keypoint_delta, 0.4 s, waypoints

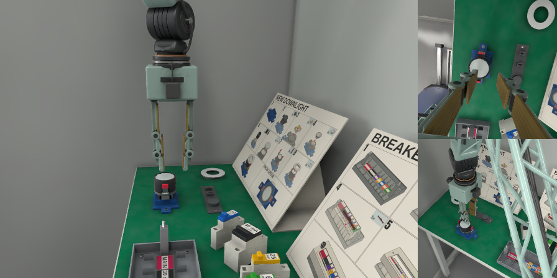R -88 275 758, 0 100 0, 99 0 13, 47. Base. Camera 399, 0 27 96, 100 -1 0

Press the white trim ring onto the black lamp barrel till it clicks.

R547518586474500497524501504 B500500500
